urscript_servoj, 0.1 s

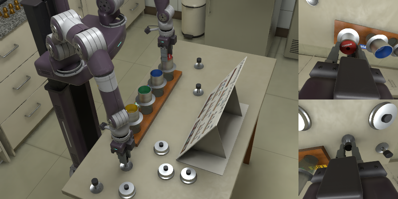R joints 28 39 37 90 0 14 -28, 380 -361 54, 0 0 -100, 0 -100 0, 23. L joints 1 10 40 116 1 14 -1, 332 191 157, -1 0 -100, 0 -100 0, 51. Torso joints 831. Base. Camera 892 -1071 1137, -35 65 -67, 91 42 -7
servoj([0.4935, 0.6801, 0.6509, 1.5644, -0.0029, 0.2478, -0.4947]) # right
rq_move(192) # right
servoj([0.0140, 0.1765, 0.7042, 2.0181, 0.0155, 0.2464, -0.0243]) # left
rq_move(116) # left
set_torso([0.831])
set_base([0.000, 0.000, 0.0000])

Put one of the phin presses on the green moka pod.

rq_move(223) # right
servoj([0.0165, 0.1755, 0.7036, 2.0191, 0.0132, 0.2481, -0.0246]) # left
rq_move(64) # left
